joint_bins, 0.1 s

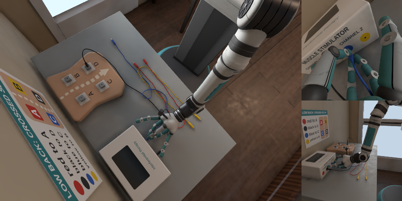R joints -23 74 91 -137 55 -12, 733 137 41, 89 -23 -40, -40 8 -91, 7, tips 0 -15 146, 89 -29 145, 6 7 147, -6 8 147, -95 -31 143. Torso joints 760. Base. Camera 828 104 804, -29 -10 -95, -64 76 11

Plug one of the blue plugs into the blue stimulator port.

128 129 127 128 128 128 0 128 128 128 128 128 128 128 128 128 128 128 128 128 128 128 128 128 128 128
